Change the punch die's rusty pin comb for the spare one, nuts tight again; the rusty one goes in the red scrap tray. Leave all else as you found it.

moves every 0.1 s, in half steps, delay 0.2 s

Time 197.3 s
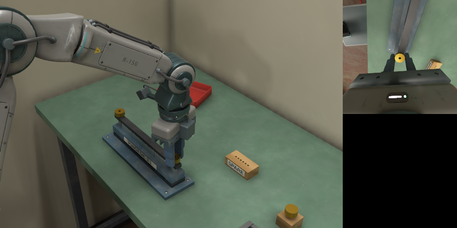C535 R497661439500600500578500563028e431563396

R500500500500546500500
hold
hold
R500500500500502500540
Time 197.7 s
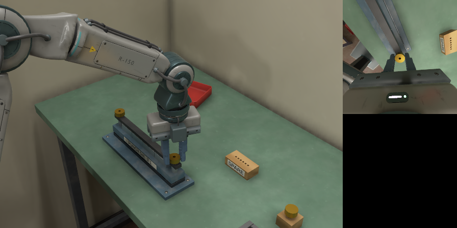C535 R497661439500600500596500527027e429564398

R500500500500502500540
R500500500500502500539
hold
hold
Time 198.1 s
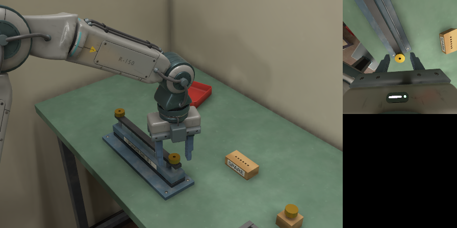C535 R497661439500600500596500526068e429564398

hold
R500496500
R500480500
R500460497
R497442494506500494500
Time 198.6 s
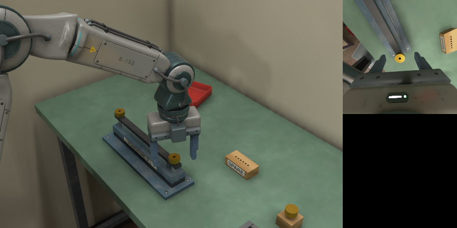C535 R497659439500600500597500526080e429563397

R494432494511500489500
R490432490519500482500
R490440490523500475500
R489444489526500472500
